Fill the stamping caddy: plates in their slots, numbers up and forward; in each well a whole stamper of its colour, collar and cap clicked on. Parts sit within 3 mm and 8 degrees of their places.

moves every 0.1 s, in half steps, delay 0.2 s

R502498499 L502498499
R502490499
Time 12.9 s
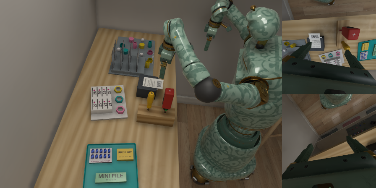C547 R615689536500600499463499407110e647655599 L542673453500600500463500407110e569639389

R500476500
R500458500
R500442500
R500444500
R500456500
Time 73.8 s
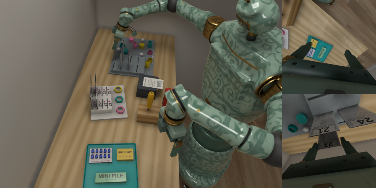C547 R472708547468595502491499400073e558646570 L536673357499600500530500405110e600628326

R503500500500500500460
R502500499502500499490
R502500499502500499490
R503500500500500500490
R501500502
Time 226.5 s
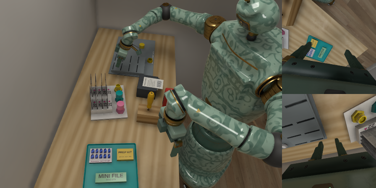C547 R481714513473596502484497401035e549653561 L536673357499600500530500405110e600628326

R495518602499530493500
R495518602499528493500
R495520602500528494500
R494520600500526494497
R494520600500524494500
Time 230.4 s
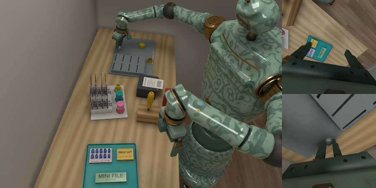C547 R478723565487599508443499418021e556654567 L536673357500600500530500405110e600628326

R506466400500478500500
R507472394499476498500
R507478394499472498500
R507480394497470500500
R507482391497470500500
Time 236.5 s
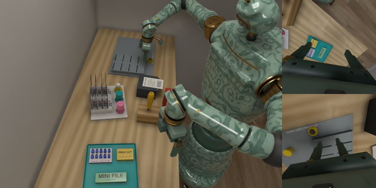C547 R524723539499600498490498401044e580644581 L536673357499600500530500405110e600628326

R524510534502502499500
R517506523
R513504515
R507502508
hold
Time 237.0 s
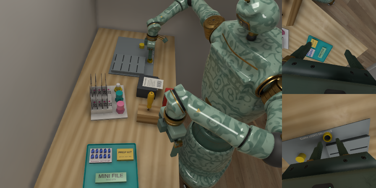C547 R531726548501600498488498401044e588640583 L536673357499600500530500405110e600628326

hold
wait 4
R503518500
R503536500
R503540500
R503534500
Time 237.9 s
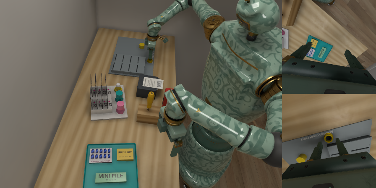C547 R531730549501600498488498401044e586641583 L536673357499600500530500405110e600628326

R503520500500500500500
hold
hold
R500498500500500500460
R500498500500500500460
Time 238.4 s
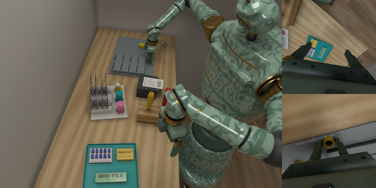C547 R531735549501600498488498401044e584642582 L536673357499600500530500405110e600628326

R500500500500500500460
R500500500500500500490
R501498502500500500490
R502498499500500500490
R502500499
hold
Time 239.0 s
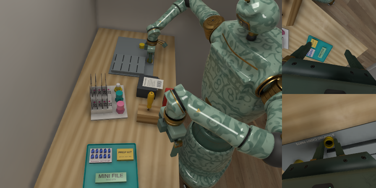C547 R531735549501600498488498401031e584642582 L536673357499600500530500405110e600628326

hold
R500480500
R496460498
R487452490
R477452480500498500500
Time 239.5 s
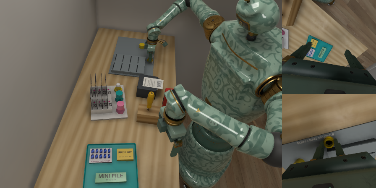C547 R531731549501600498488498401031e586641582 L536673357500600500530500405110e600628326

R462456464500496503500
R451460450500494506500
R447466435501492507500
R445470424499492508500
R445474418499492508500
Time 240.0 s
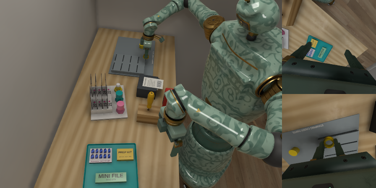C547 R519718535497600498493498400031e578644580 L536673357499600500530500405110e600628326

R447478414501490510500
R448480412501490510500e427516458
R448482412499490511500e431514454
R448482412499488511500e434512451
R451488413499488508500
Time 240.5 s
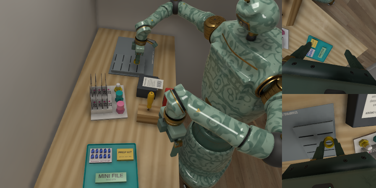C547 R504712511489599497502498400031e559651570 L536673357499600500530500405110e600628326

R450488411501490510500
R451490410499492511500
R453496411498492510500
R454504416499492508500
R460514429500494506500
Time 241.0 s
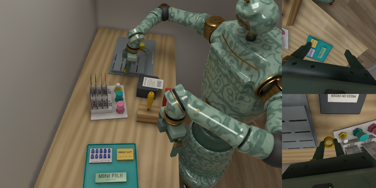C547 R492710488482598496511498401031e541653552 L536673357499600500530500405110e600628326

R472520445498496504500
R484526466
R493526482
R496522493
R499518498
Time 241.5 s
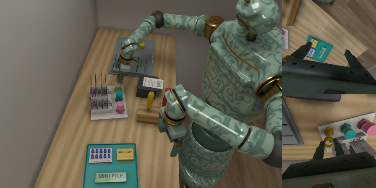C547 R485717475480598495514498401031e534657540 L536673357499600500530500405110e600628326

hold
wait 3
R501500502
hold
hold
R501508502501498502500
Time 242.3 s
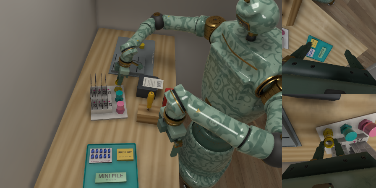C547 R485719475479598495514498401031e534658539 L536673357500600500530500405110e600628326

R500518503
R500516500
R502508499
R503504500
R501504502
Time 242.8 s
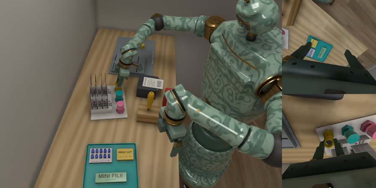C547 R485722475479598495515498401031e535660539 L536673357500600500530500405110e600628326

R500504500
R499504498
R497502500
R496500501
R496502501502500490500
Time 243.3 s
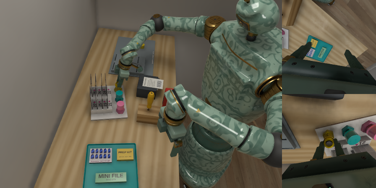C547 R484723475479598495515498401031e535660539 L536673357500600500530500405110e600628326

R496504501504500480500
R497504500505500478500
R500504500503500479500
R500504500503500485500
R501506502501500489500
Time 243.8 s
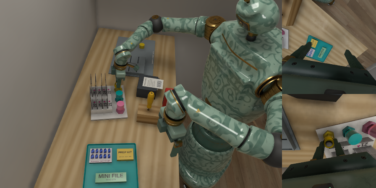C547 R483724475495600498515498401031e532659532 L536673357499600500530500405110e600628326

hold
hold
hold
hold
R501514502
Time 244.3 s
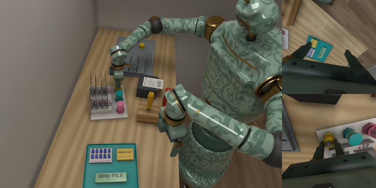C547 R484725475501600498515498401031e531659530 L536673357500600500530500405110e600628326

R501524502
R498524501
R500526503502500499500
hold
hold
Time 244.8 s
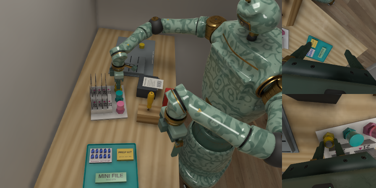C547 R484727475500600498514498401031e531660529 L536673357499600500530500405110e600628326

R500512503
R500504503
R501496502
R501488502
hold
R500492500
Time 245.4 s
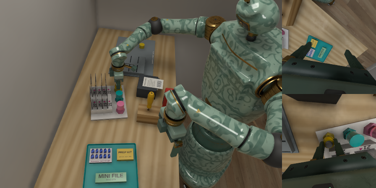C547 R484726475501600498515498401031e531660530 L536673357500600500530500405110e600628326

hold
hold
hold
R500504500
R500508500501500502513
hold
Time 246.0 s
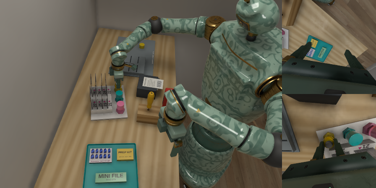C547 R484725475501600498515498401031e531659530 L536673357499600500530500405110e600628326

R501500502500500500500
hold
hold
R500500500
hold
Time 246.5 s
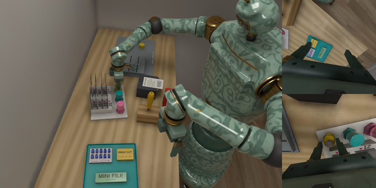C547 R484726475501600499514499401044e531660530 L536673357500600500530500405110e600628326

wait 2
R501480502
R504460505
R507450518500502500500
R513452534500506500500
R520462551500510500500e520488551
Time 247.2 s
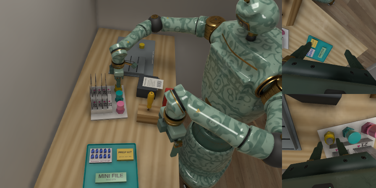C547 R484719476500600499514499401044e531656532 L536673357500600500530500405110e600628326

R525472569499512498500
R528484584500514497500
R531494595502518499500
R534502598502520499500
R534508598500522497500
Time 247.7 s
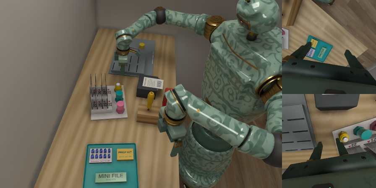C547 R491713496500600499501499400044e540653550 L536673357500600500530500405110e600628326

R531510597499522498500
R531512597500524500503
R531514597502524499500
R531514597502524499500
R531514597500524500500
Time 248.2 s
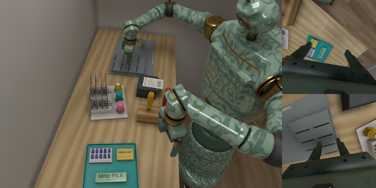C547 R500716526501600499477499403047e556651568 L536673357499600500530500405110e600628326

R531514597500526500500
R532516596500524497500
R531516597500524497503
R530514596500522500500
R531514597500520500500
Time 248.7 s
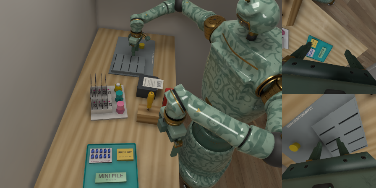C547 R508721553501600498455499411050e572647578 L536673357499600500530500405110e600628326

R532516596502518499500
R530516593502518499500
R526512583500514500500
R523510570500510500500
R517508551
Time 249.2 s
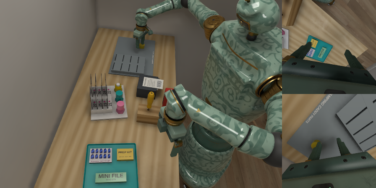C547 R515725576501600498443499418050e582643581 L536673357499600500530500405110e600628326

R512506535503502500500
R508504525
R506502519
R503500510
hold
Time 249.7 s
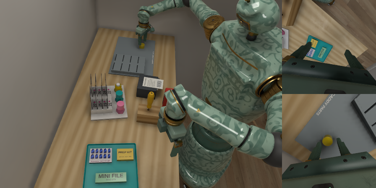C547 R518726586501600499440500420050e584642582 L536673357499600500530500405110e600628326

hold
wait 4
R500518503497502500500
R497536505
R498542504
R501536502
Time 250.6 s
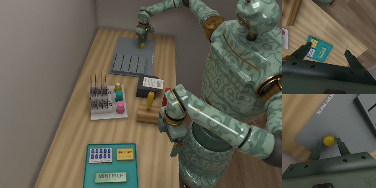C547 R517730587501600498440499420050e582643581 L536673357499600500530500405110e600628326

R502520499
hold
hold
R501498502500500500460
R500498500500500500460
R500500500500500500461
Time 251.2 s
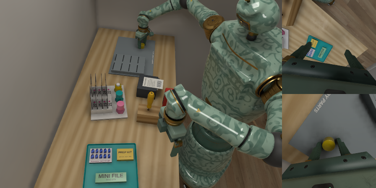C547 R517736587501600498440499420050e580645581 L536673357499600500530500405110e600628326

R500500500
hold
hold
R500480497
R499460493
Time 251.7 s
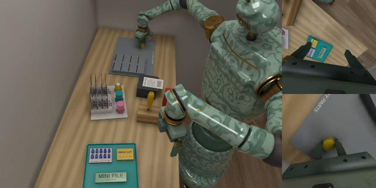C547 R517736587501600498440499420037e580645581 L536673357499600500530500405110e600628326

R494454481500498500500
R490456464501496502500e514498507
R483460441500492503500
R476464420498486504500
R473470407501484504500
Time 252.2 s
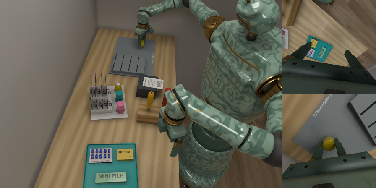C547 R515724579500600498443498418037e583643582 L536673357500600500530500405110e600628326

R471476401502482506500
R471482401501480507500
R472484400499478508500
R472484400499476508500
R471484401501476507500
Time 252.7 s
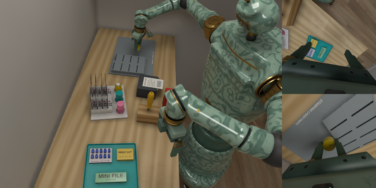C547 R507718552494600499458497409037e576645579 L536673357500600500530500405110e600628326

R469486400501476507500
R471486399501474510500
R472486400502474509500
R471486401502476509500
R469486400499476508500e440508454
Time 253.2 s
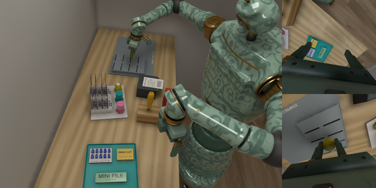C547 R498714522486599499484496401037e562651572 L536673357499600500530500405110e600628326

R472488400499476508500
R472488400501478507500
R472492400501480507500
R471496401501482507500
R472502403501484507500
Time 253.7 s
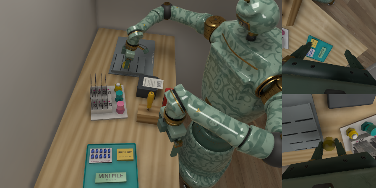C547 R490711494480598496505497400037e545653557 L536673357499600500530500405110e600628326

R476512417500488506500
R482520436501490504500
R489526459500494503500
R496528480
R499524493
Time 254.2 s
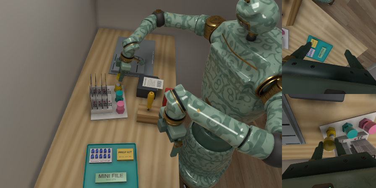C547 R485715476478597495514498401037e535657541 L536673357499600500530500405110e600628326

R500516497
hold
R501502502
hold
hold
